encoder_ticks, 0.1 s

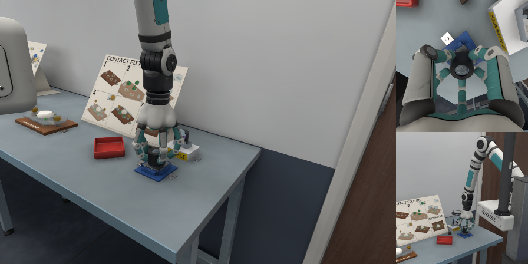R joints -18 47 118 0 15 93, 468 130 56, 0 0 -100, 26 -97 0, 56, tips 0 -36 146, 34 -11 146, 22 29 147, -20 29 146, -34 -11 146. Torso joints 810. Base. Camera 119 -357 370, 67 64 -38, 71 -69 8
1848,2583,3393,2046,2214,3102,56,0,-36,146,34,-11,146,22,29,147,-20,29,146,-34,-11,146,810,0,0,2048

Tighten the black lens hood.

1847,2582,3394,2047,2214,2812,59,0,-38,147,35,-12,146,23,30,147,-22,31,147,-35,-12,146,810,0,0,2048
